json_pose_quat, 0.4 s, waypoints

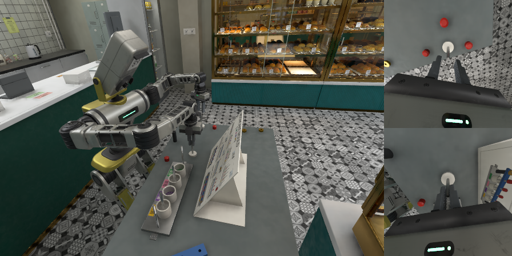R 333 172 933, 0 0 -100, 97 26 0, 9. L 236 455 980, 0 0 -100, -97 26 0, 32. Base. Camera 783 -521 1529, -46 72 -52, 86 51 -6
{"right": {"position": [0.333, 0.172, 0.933], "rotation": [0.001, -0.609, -0.793, 0.000], "gripper": 0.009}, "left": {"position": [0.236, 0.455, 0.980], "rotation": [0.001, 0.608, -0.794, 0.000], "gripper": 0.032}, "base": [0.000, 0.000, 0.000]}

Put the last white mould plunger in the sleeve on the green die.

{"right": {"position": [0.347, 0.113, 1.064], "rotation": [0.001, -0.609, -0.793, -0.001], "gripper": 0.000}}
